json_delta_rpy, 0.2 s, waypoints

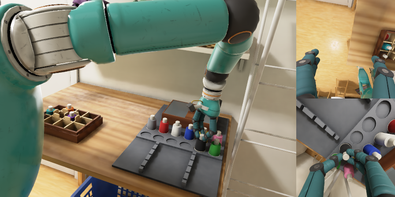R 450 -510 74, 2 2 -100, 76 65 3, 7, tips 0 -14 145, 12 10 146, -12 10 146. L 442 327 209, 0 0 -100, 0 -100 0, 126, tips 0 75 145, 12 -74 147, -12 -74 147. Base. Camera -318 -494 498, 90 22 -38, 27 -96 8

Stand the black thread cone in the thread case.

{"right": {"position": {"x": -0.2, "y": 2.0, "z": 31.0}, "grip": 0.00, "thumb": {"thumb_x": 0.0, "thumb_y": 9.2, "thumb_z": -3.7}, "index": {"index_x": 0.0, "index_y": -6.5, "index_z": -2.5}, "middle": {"middle_x": 0.0, "middle_y": -5.3, "middle_z": -2.2}}, "left": {"position": {"x": -0.2, "y": 0.0, "z": 0.6}}}
